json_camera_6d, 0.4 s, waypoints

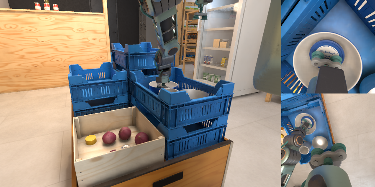R 272 -341 715, 1 94 33, 92 -14 36, 40. L 120 -22 830, 7 75 66, 81 35 -48, 40. Camera 816, -1 -94 -33
{"right": {"position": [0.272, -0.341, 0.715], "rotation": [-0.387, -0.304, 0.870, 0.922, -0.139, 0.361], "gripper": 0.040}, "left": {"position": [0.120, -0.022, 0.830], "rotation": [0.586, -0.565, 0.580, 0.807, 0.350, -0.475], "gripper": 0.040}}

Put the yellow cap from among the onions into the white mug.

{"right": {"position": [0.272, -0.341, 0.715], "rotation": [-0.387, -0.305, 0.870, 0.922, -0.139, 0.361], "gripper": 0.040}, "left": {"position": [0.116, -0.055, 0.815], "rotation": [0.593, -0.564, 0.575, 0.803, 0.353, -0.481], "gripper": 0.040}}
